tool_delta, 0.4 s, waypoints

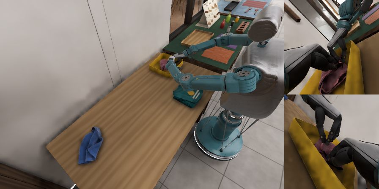R 245 891 1172, -40 92 -7, -91 -38 15, 0, tips 14 42 124, 21 50 125, 5 47 125. L 219 854 1130, 7 87 49, -12 49 -86, 0, tips 12 -39 125, 21 -51 126, 4 -48 124. Base. Camera 1719, -5 75 66, 100 7 0

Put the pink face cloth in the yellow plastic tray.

R500500501t501510496i499493497m500497498 L506505506500501499500t504484495i499513495m500502499
